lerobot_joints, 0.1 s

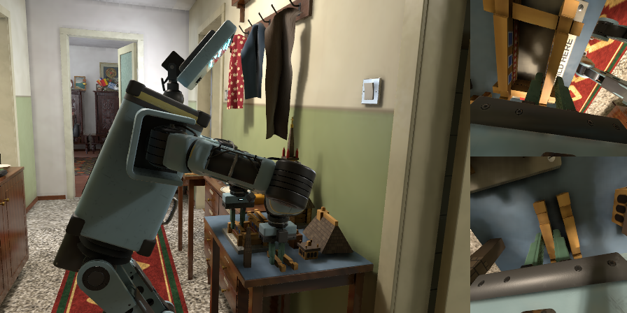R joints 102 44 -108 115 -109 71 -15, 406 -189 14, 0 0 -100, 100 0 0, 18. L joints 96 18 -96 116 -109 89 10, 338 23 60, 0 3 -100, -100 0 0, 24. Torso joints 437. Base. Camera -41 -1168 517, 29 94 -16, 96 -29 3
{"right_j1.pos": 102.0, "right_j2.pos": 43.7, "right_j3.pos": -107.8, "right_j4.pos": 114.9, "right_j5.pos": -108.8, "right_j6.pos": 70.6, "right_j7.pos": -14.6, "right_grip.pos": 16, "left_j1.pos": 95.7, "left_j2.pos": 17.7, "left_j3.pos": -95.8, "left_j4.pos": 116.4, "left_j5.pos": -109.4, "left_j6.pos": 89.1, "left_j7.pos": 10.2, "left_grip.pos": 21, "t1.pos": 436.8, "forward.pos": 0.0, "left.pos": 0.0, "turn_left.pos": 0.0}

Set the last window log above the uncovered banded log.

{"right_j1.pos": 102.1, "right_j2.pos": 43.7, "right_j3.pos": -107.8, "right_j4.pos": 114.9, "right_j5.pos": -108.9, "right_j6.pos": 70.6, "right_j7.pos": -14.6, "right_grip.pos": 0, "left_j1.pos": 95.7, "left_j2.pos": 17.5, "left_j3.pos": -95.9, "left_j4.pos": 116.3, "left_j5.pos": -109.3, "left_j6.pos": 89.3, "left_j7.pos": 10.2, "left_grip.pos": 25, "t1.pos": 436.8, "forward.pos": 0.0, "left.pos": 0.0, "turn_left.pos": 0.0}
